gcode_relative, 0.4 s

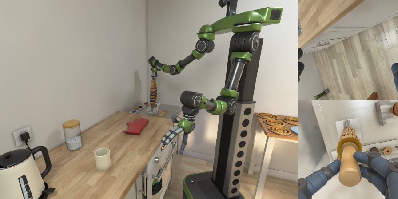R 380 -818 1211, 0 -1 -100, 65 76 0, 15, tips 0 -16 143, 12 16 145, -12 16 145. L 583 465 1095, 61 29 -74, -66 -32 -68, 126, tips 0 75 145, 12 -74 147, -12 -74 147. Base. Camera 816 1083 1513, -18 -94 -28, -98 19 -1

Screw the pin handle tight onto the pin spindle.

T1 G91 G1 X0.5 Y-1.5 Z7.3 A0.0 B0.0 C0.0 S22.3
T1 M100 (thumb) 0.0 -17.1 5.6
T1 M100 (index) 0.0 13.4 3.2
T1 M100 (middle) 0.0 13.5 3.3
T2 G91 G1 X0.4 Y-1.7 Z0.5
